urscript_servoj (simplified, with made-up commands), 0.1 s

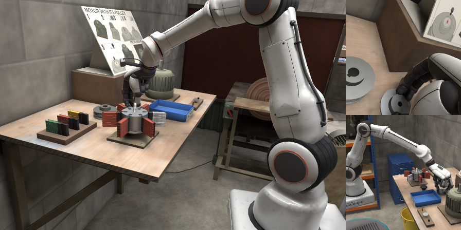R joints 39 19 97 -24 32 15, 578 -433 827, 1 0 -100, 62 -79 0, 35, tips 22 41 176, 34 98 178, 9 97 178, -15 61 79, -31 60 72. Torso joints 323. Base. Camera 298 549 1185, 10 -93 -35, -99 -14 8
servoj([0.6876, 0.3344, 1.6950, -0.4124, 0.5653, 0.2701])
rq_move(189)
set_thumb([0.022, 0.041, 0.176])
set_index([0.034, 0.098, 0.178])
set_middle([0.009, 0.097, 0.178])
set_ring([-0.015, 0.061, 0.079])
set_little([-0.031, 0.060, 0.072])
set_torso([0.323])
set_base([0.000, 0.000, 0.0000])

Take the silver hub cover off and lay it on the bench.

servoj([0.6882, 0.3351, 1.6989, -0.4125, 0.5601, 0.2729])
rq_move(191)
set_thumb([0.022, 0.040, 0.176])
set_index([0.034, 0.099, 0.178])
set_middle([0.009, 0.098, 0.178])
set_little([-0.031, 0.059, 0.072])
set_base([0.000, 0.000, -0.0005])
